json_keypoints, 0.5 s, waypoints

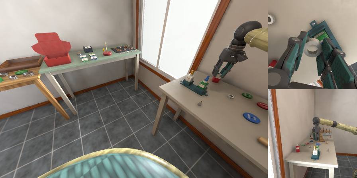R 870 72 1030, 0 -1 -100, -46 89 -1, 30. Base. Camera 108 62 1329, 52 57 -64, 74 -68 0
{"arm": {"points": [869.1, 72.6, 1150.3, 881.1, 50.0, 1030.5, 858.1, 94.0, 1030.2]}, "base": [0.0, 0.0, 0.000]}

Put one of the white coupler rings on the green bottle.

{"arm": {"points": [861.4, 111.2, 1143.5, 874.5, 93.8, 1023.7, 849.4, 127.5, 1023.4]}}
